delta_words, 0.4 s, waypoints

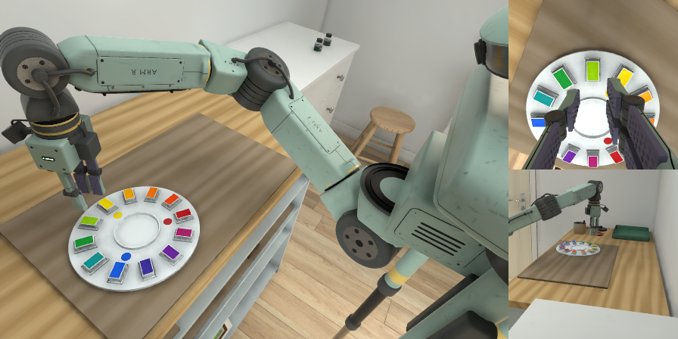R -260 430 365, 0 100 0, 7 0 100, 29. Base. Camera 543, 8 67 74, 99 -12 0

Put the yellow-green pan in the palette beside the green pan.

R right 33 up 51 near 3 tipaway 0
